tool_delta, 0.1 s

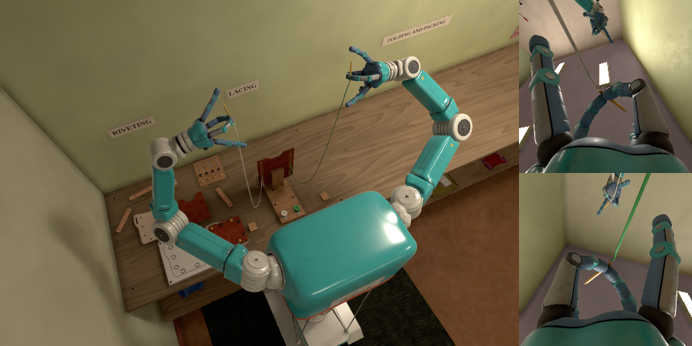R 232 668 749, -90 -22 -38, 44 -47 -77, 0, tips 0 -6 112, 80 0 120, 0 6 112, -79 0 120. L -109 668 606, 90 -19 39, -26 47 84, 0, tips 0 6 110, 88 0 116, 0 -7 111, -86 0 117. Base. Camera 1379, -4 84 54, 100 5 0

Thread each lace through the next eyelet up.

R544453503507511507500t500504497i500500500m500493496r500500500 L545547504494511493500t500497498m500505496r498500499 B500500500
